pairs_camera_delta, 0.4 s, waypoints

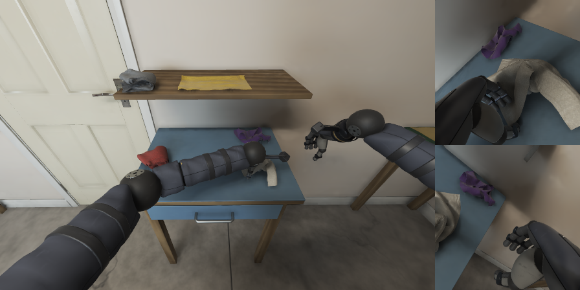R 355 25 631, 0 75 66, -1 -66 75, 45, tips 15 17 124, 21 77 126, 4 77 125, -13 77 122, -28 79 109. L 126 109 696, 0 77 64, -5 64 -77, 38, tips 15 -20 124, 21 -73 125, 4 -73 125, -13 -74 122, -28 -76 109. Base. Head 0 38. Camera 1329, 0 -79 -62

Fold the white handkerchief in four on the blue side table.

R: position x=+0 y=+0 z=+0 grip=-1 thumb thumb_x=+0 thumb_y=+0 thumb_z=+1 index index_x=+0 index_y=+0 index_z=+0 middle middle_x=+0 middle_y=+0 middle_z=+0 ring ring_x=+0 ring_y=+0 ring_z=+0 little little_x=+0 little_y=+0 little_z=+0 | L: position x=+0 y=+1 z=+1 rotation rx=+0.2 ry=-0.1 rz=+0.1 grip=-13 thumb thumb_x=+0 thumb_y=-6 thumb_z=+0 index index_x=+0 index_y=+7 index_z=+0 middle middle_x=+0 middle_y=+9 middle_z=+0 ring ring_x=+0 ring_y=+9 ring_z=+0 little little_x=+0 little_y=+9 little_z=+0 | base forward=+0 left=+0 turn_left=+0.0 | head pan=+0.1 tilt=-0.1
